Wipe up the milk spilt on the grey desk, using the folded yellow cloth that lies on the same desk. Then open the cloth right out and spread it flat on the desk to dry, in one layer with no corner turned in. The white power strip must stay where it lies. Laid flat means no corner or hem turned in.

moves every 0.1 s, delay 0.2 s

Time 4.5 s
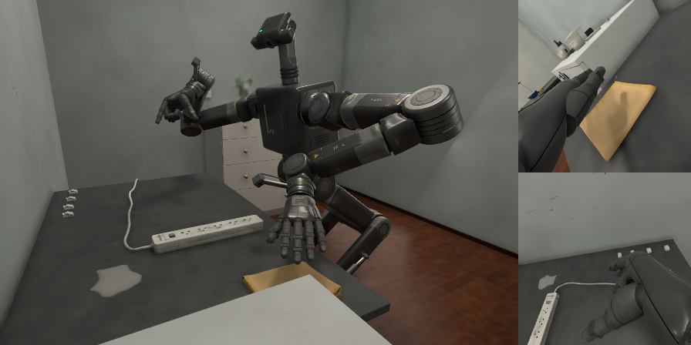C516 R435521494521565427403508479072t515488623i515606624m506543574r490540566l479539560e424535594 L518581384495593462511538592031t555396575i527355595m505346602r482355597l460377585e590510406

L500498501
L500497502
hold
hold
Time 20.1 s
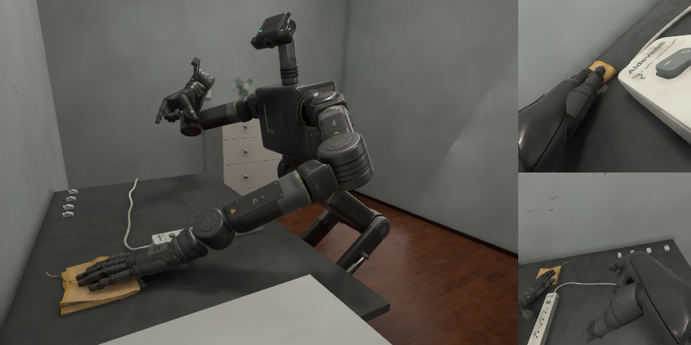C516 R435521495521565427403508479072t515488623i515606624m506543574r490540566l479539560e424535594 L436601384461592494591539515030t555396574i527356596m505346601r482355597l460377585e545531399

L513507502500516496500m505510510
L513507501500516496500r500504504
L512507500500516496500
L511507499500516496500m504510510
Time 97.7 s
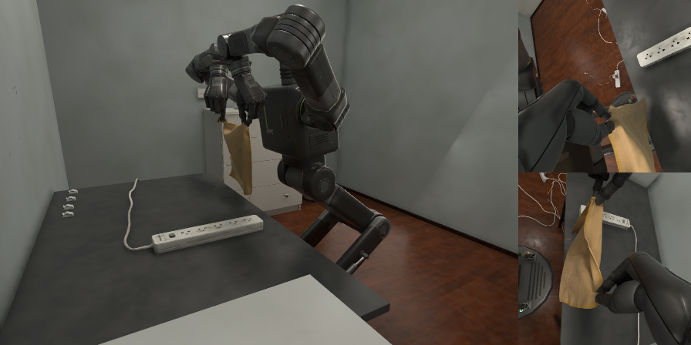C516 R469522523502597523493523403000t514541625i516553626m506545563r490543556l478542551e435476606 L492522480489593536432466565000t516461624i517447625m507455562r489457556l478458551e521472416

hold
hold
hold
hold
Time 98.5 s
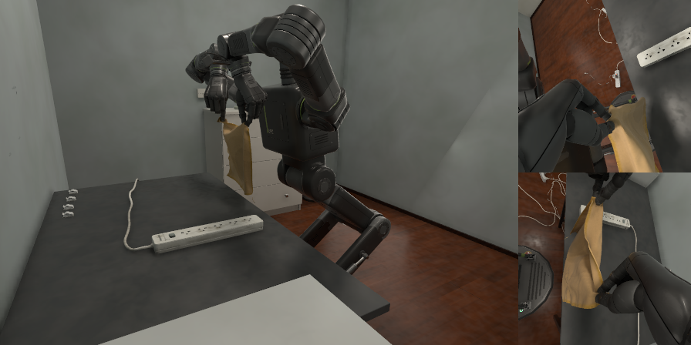C516 R469522523502597523493523403000t514541625i516553626m506545563r490543556l478542551e435476606 L492522480489593536432466565000t516461624i517447625m507455562r489457556l478458551e521472416

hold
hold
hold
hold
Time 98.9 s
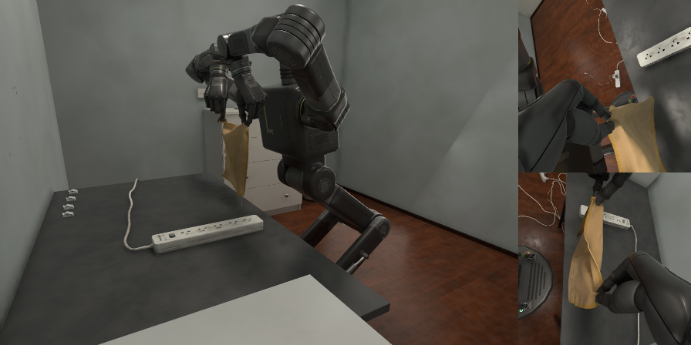C516 R469522523502597523493523403000t514541625i516553626m506545563r490543556l478542551e435476606 L492522480489593536432466565000t516461624i517447625m507455562r489457556l478458551e521472416

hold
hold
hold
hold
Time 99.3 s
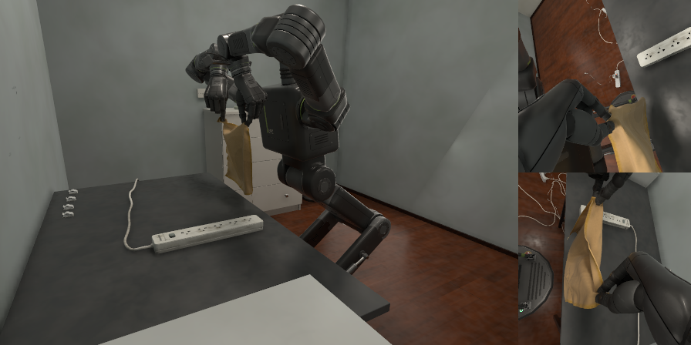C516 R469522523502597523493523403000t514541625i516553626m506545563r490543556l478542551e435476606 L492522480489593536432466565000t516461624i517447625m507455562r489457556l478458551e521472416

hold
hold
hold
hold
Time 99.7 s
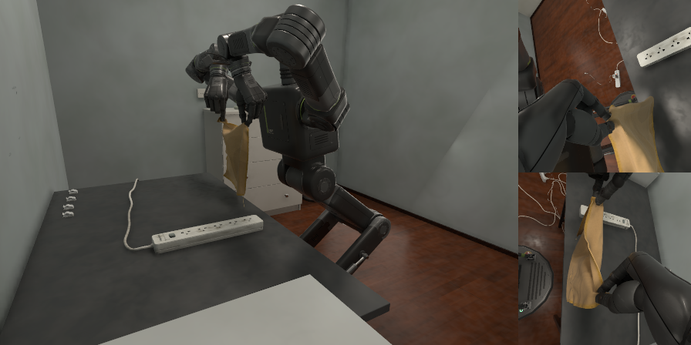C516 R469522523502597523493523403000t514541625i516553626m506545563r490543556l478542551e435476606 L492522480489593536432466565000t516461624i517447625m507455562r489457556l478458551e521472416

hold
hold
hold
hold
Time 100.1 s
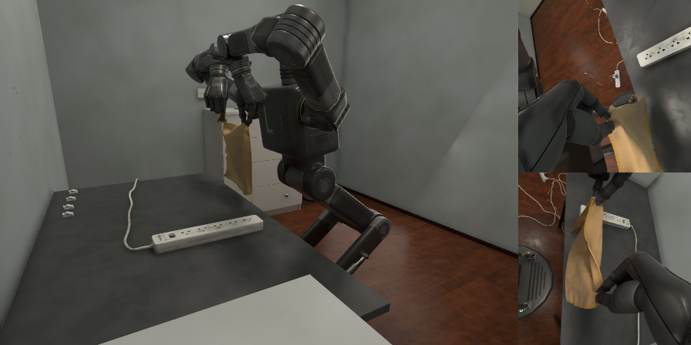C516 R469522523502597523493523403000t514541625i516553626m506545563r490543556l478542551e435476606 L492522480489593536432466565000t516461624i517447625m507455562r489457556l478458551e521472416

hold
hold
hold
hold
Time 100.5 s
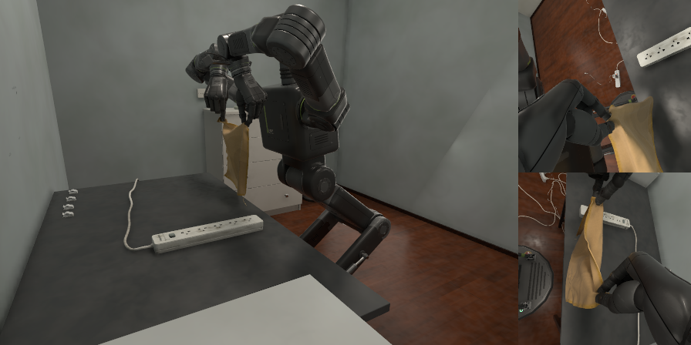C516 R469522523502597523493523403000t514541625i516553626m506545563r490543556l478542551e435476606 L492522480489593536432466565000t516461624i517447625m507455562r489457556l478458551e521472416

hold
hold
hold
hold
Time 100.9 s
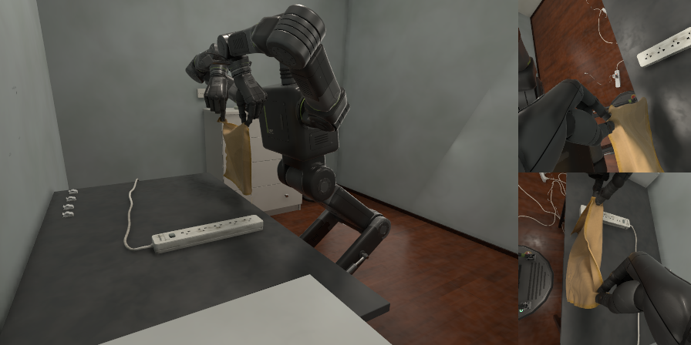C516 R469522523502597523493523403000t514541625i516553626m506545563r490543556l478542551e435476606 L492522480489593536432466565000t516461624i517447625m507455562r489457556l478458551e521472416

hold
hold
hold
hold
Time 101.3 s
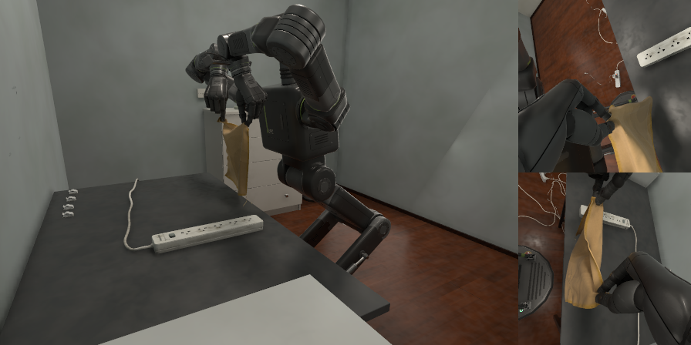C516 R469522523502597523493523403000t514541625i516553626m506545563r490543556l478542551e435476606 L492522480489593536432466565000t516461624i517447625m507455562r489457556l478458551e521472416

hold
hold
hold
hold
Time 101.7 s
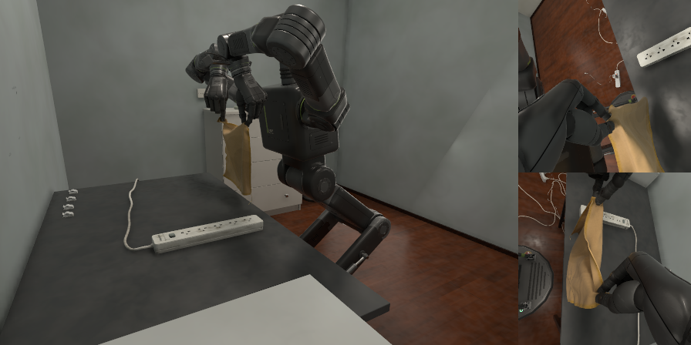C516 R469522523502597523493523403000t514541625i516553626m506545563r490543556l478542551e435476606 L492522480489593536432466565000t516461624i517447625m507455562r489457556l478458551e521472416

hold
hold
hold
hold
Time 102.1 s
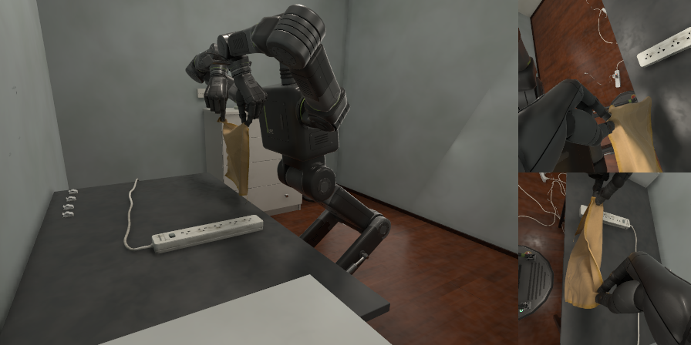C516 R469522523502597523493523403000t514541625i516553626m506545563r490543556l478542551e435476606 L492522480489593536432466565000t516461624i517447625m507455562r489457556l478458551e521472416

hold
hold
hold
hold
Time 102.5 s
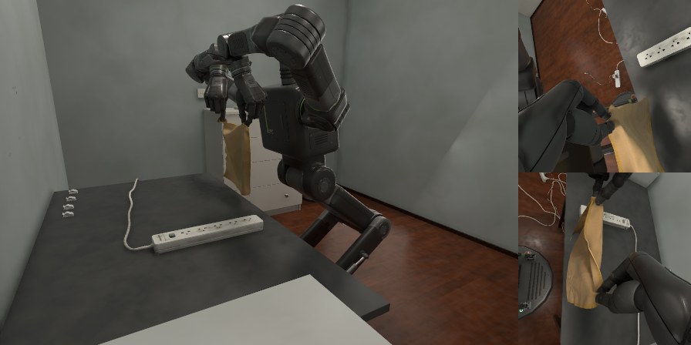C516 R469522523502597523493523403000t514541625i516553626m506545563r490543556l478542551e435476606 L492522480489593536432466565000t516461624i517447625m507455562r489457556l478458551e521472416

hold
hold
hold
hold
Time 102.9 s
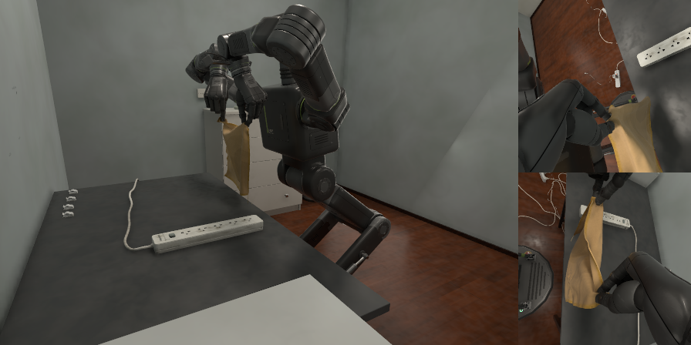C516 R469522523502597523493523403000t514541625i516553626m506545563r490543556l478542551e435476606 L492522480489593536432466565000t516461624i517447625m507455562r489457556l478458551e521472416

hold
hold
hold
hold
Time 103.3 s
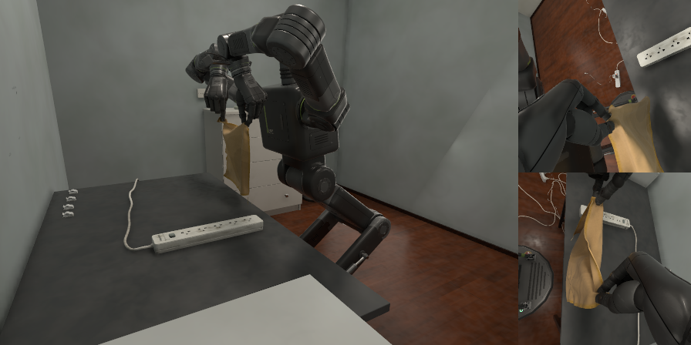C516 R469522523502597523493523403000t514541625i516553626m506545563r490543556l478542551e435476606 L492522480489593536432466565000t516461624i517447625m507455562r489457556l478458551e521472416

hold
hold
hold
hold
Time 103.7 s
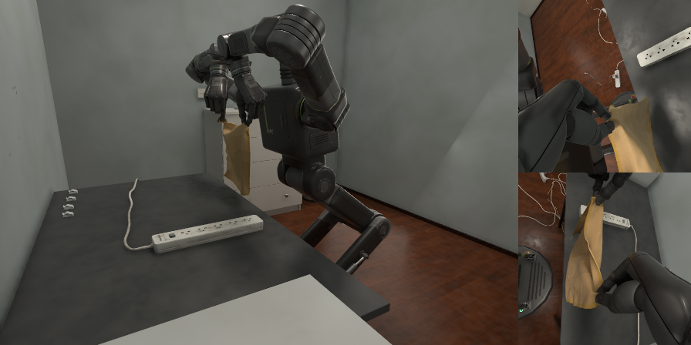C516 R469522523502597523493523403000t514541625i516553626m506545563r490543556l478542551e435476606 L492522480489593536432466565000t516461624i517447625m507455562r489457556l478458551e521472416

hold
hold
R504500499502500497500 L505499502501500497500
R508500499505501494500 L510499503502500495500
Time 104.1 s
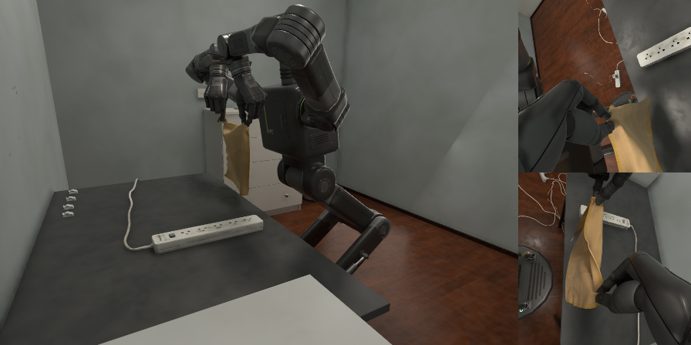C516 R469522523502597523493523403000t514541625i516553626m506545563r490543556l478542551e435476606 L492522480489593536432466565000t516461624i517447625m507455562r489457556l478458551e521472416

R513501500507501492500 L518500505502499493500
R517502501507501492500 L525502506502499493500
R520504501507501492500 L530504508502499494500
R521507501507501492500 L531507509503499494500e507500497
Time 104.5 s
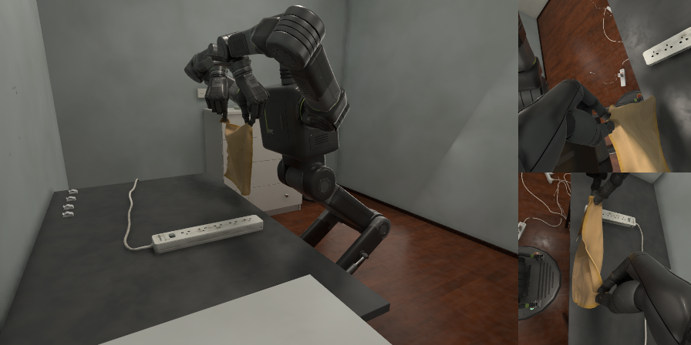C516 R473523523511595530495531405000t514541625i516553626m506545563r490543556l478542551e433476602 L498522481496592538428471563000t516461624i517447625m507455562r489457556l478458551e521473416

R519514501507501492500 L527513508503499493500
R515521501506501493500e495503488 L522520506502500493500
R510529501504501495500e494507491 L515528504
R506532501e494509493 L509532503501500498500
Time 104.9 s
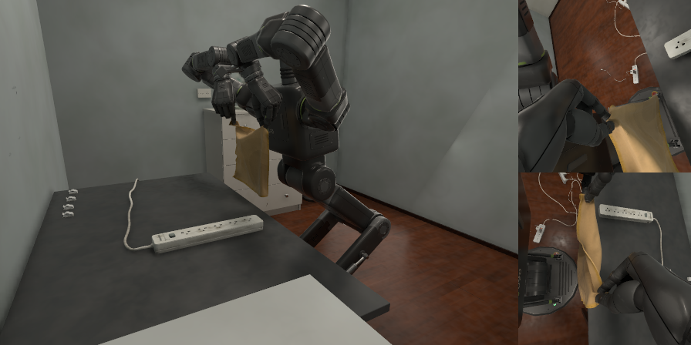C516 R481528524522590538497540408000t514541625i516553626m506545563r490543556l478542551e431476596 L509528484504591541425475562000t516461624i517447625m507455562r489457556l478458551e522474414

R503530501 L504530502
R502524501 L502524501
R501514500 L501514500
R501505500
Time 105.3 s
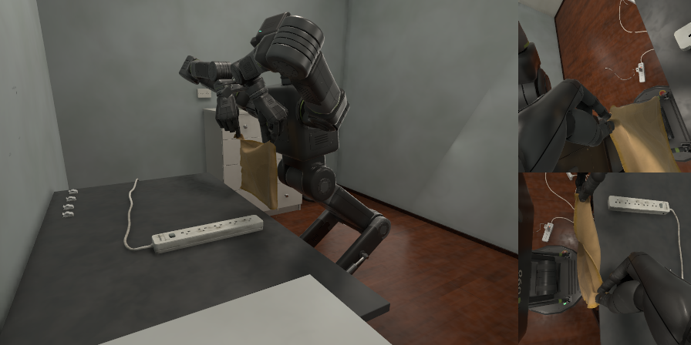C516 R482540524524589539497541409000t514541625i516553626m506545563r490543556l478542551e429480594 L511539485505591542425476562000t516461624i517447625m507455562r489457556l478458551e519479413

hold
hold
hold
hold
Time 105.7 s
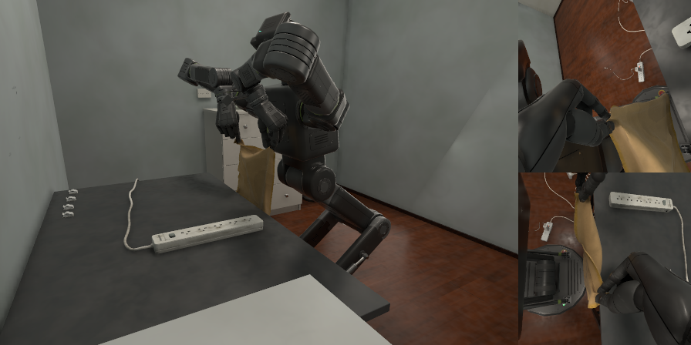C516 R482541524524589539497541409000t514541625i516553626m506545563r490543556l478542551e429480593 L511541485505591542425476562000t516461624i517447625m507455562r489457556l478458551e518480413

hold
R501500501
hold
hold
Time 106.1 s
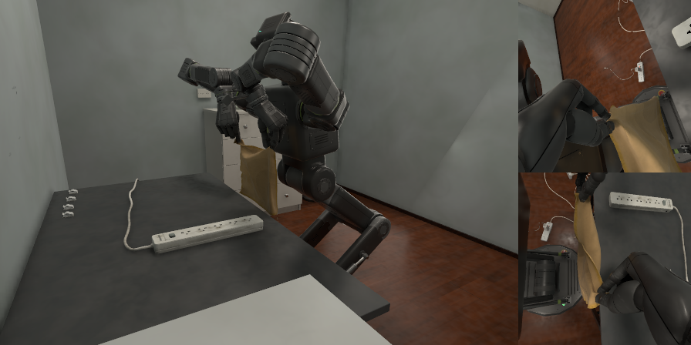C516 R482541524524589539497541409000t514541625i516553626m506545563r490543556l478542551e429480593 L511541485505591542425476562000t516461624i517447625m507455562r489457556l478458551e518480413

hold
hold
hold
hold
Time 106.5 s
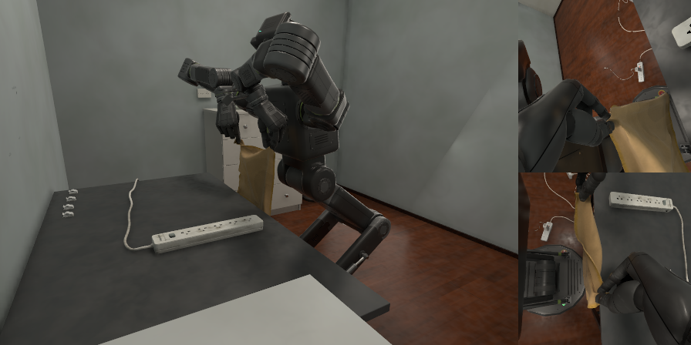C516 R482541524524589539497541409000t514541625i516553626m506545563r490543556l478542551e428480593 L511541485505591542425476561000t516461624i517447625m507455562r489457556l478458551e518480413

hold
hold
hold
hold
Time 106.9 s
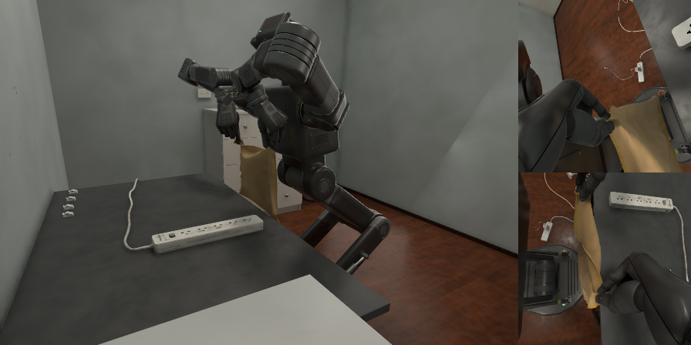C516 R482541524524589539497541409000t514541625i516553626m506545563r490543556l478542551e428480593 L511541485505591542425476562000t516461624i517447625m507455562r489457556l478458551e518480413

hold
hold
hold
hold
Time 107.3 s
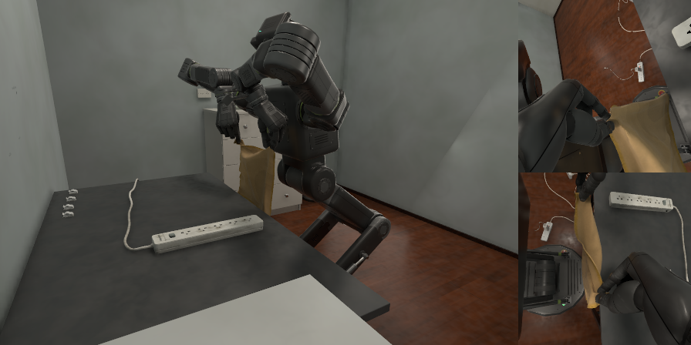C516 R482541524524589539497541409000t514541625i516553626m506545563r490543556l478542551e428480593 L511541485505591542425476562000t516461624i517447625m507455562r489457556l478458551e518480413

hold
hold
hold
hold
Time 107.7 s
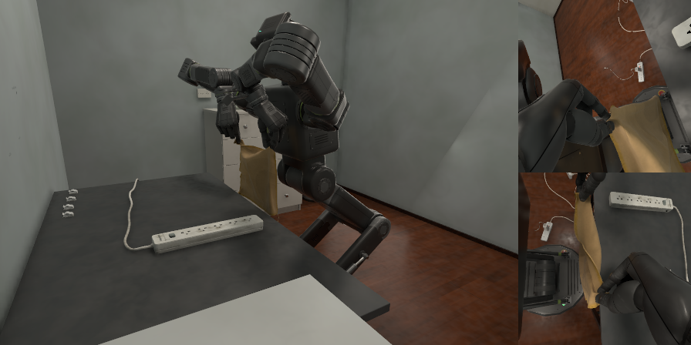C516 R482541524524589539497541409000t514541625i516553626m506545563r490543556l478542551e428480593 L511541485505591542425476562000t516461624i517447625m507455562r489457556l478458551e518480413

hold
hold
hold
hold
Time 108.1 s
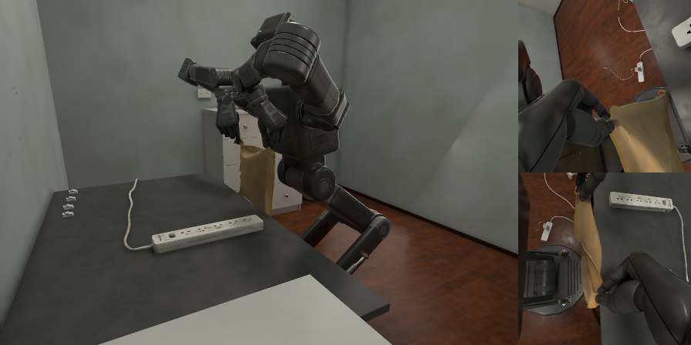C516 R482541524524589539497541409000t514541625i516553626m506545563r490543556l478542551e428480593 L511541485505591542425476562000t516461624i517447625m507455562r489457556l478458551e518480413

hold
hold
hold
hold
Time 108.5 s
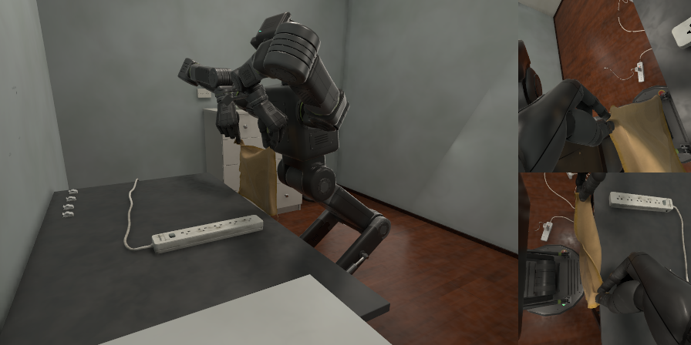C516 R482541524524589539497541409000t514541625i516553626m506545563r490543556l478542551e428480593 L511541485505591542425476562000t516461624i517447625m507455562r489457556l478458551e518480413

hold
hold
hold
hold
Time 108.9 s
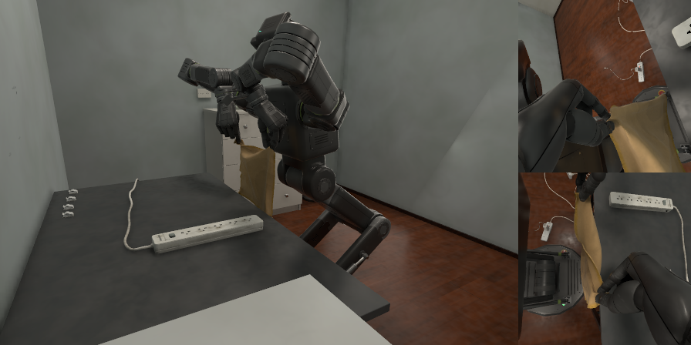C516 R482541524524589539497541409000t514541625i516553626m506545563r490543556l478542551e428480593 L511541485505591542425476562000t516461624i517447625m507455562r489457556l478458551e518480413

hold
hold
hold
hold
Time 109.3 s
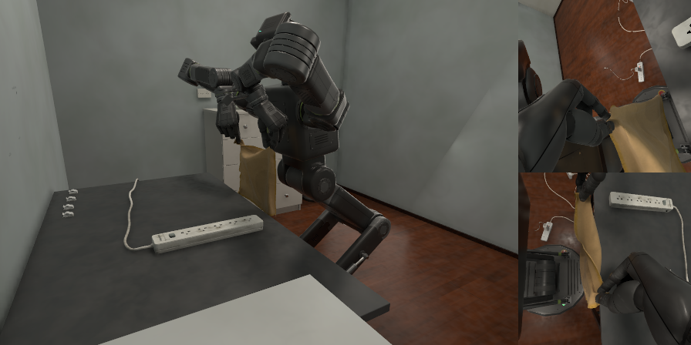C516 R482541524524589539497541409000t514541625i516553626m506545563r490543556l478542551e428480593 L511541485505591542425476562000t516461624i517447625m507455562r489457556l478458551e518480413

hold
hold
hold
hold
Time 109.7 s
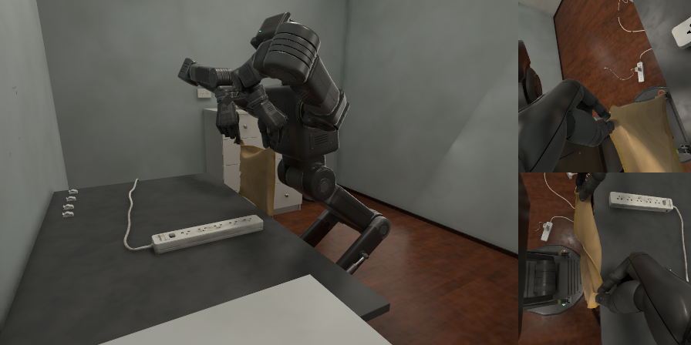C516 R482541524524589539497541409000t514541625i516553626m506545563r490543556l478542551e428480593 L511541485505591542425476562000t516461624i517447625m507455562r489457556l478458551e518480413

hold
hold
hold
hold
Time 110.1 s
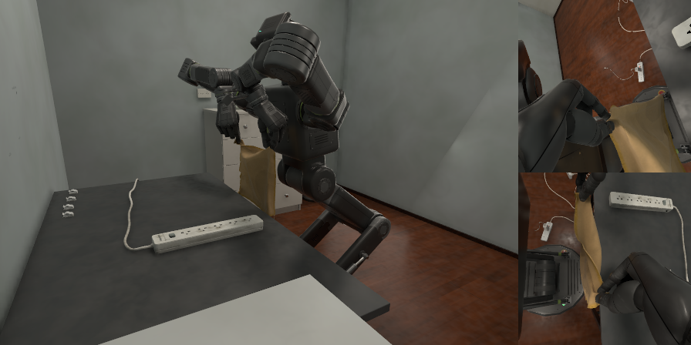C516 R482541524524589539497541409000t514541625i516553626m506545563r490543556l478542551e428480593 L511541485505591542425476562000t516461624i517447625m507455562r489457556l478458551e518480413

R493498498500500502500 L494500497500499502500
R486497494499501505500 L486500493499497503500
R477498490498501508500e502496500 L476500487499496504500
R472498487497501510500e503494500 L469499484499496504500
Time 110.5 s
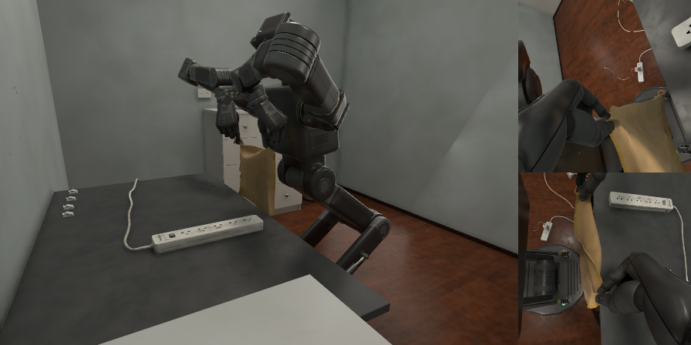C516 R479541523522590539496540409000t514541625i516553626m506545563r490543556l478542551e429480593 L508541484503591541424475560000t516461624i517447625m507455562r489457556l478458551e519481412

R469498485497501511500 L465499482499496505500e503503497
R469498485497502511500 L465499483499497505500e501502498
R469499486497502511500 L466499483499497505500
R469500486496502511500 L466499483499496505500
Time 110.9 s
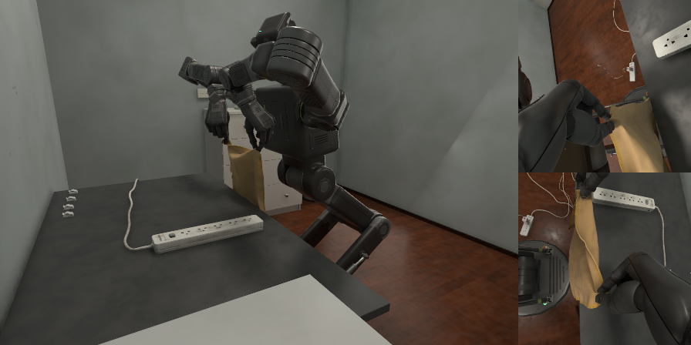C516 R469541518511593536490537408000t514541625i516553626m506545563r490543556l478542551e429478593 L496541478496591541423472557000t516461624i517447625m507455562r489457556l478458551e520482411

R469500486496501511500 L466499483499496505500
R469501486496501511500 L466500483498496505500
R470503486497501511500 L466502483498496505500
R470506486496500511500e499501495 L466504483499495505500e493503502
